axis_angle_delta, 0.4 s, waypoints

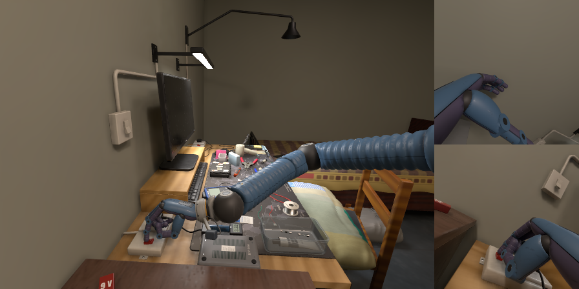R 860 -297 40, 67 21 -71, 74 -19 64, 0, tips 22 47 90, 16 43 142, 6 34 81, -9 31 70. L 853 157 556, 19 -98 -2, -98 -19 -5, 116, tips 15 27 139, 23 -111 142, 6 -111 142, -11 -111 137. Camera 656 162 439, 4 -96 -27, -100 -5 2

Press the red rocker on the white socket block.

right position: 0.3 0.0 -0.2; rotation: -0.04 1.00 0.02 0.3; thumb: 0.0 0.0 0.0; index: 0.0 -0.2 0.0; middle: 0.0 0.0 0.0; ring: 0.0 0.0 0.0
left position: 0.1 0.0 0.0
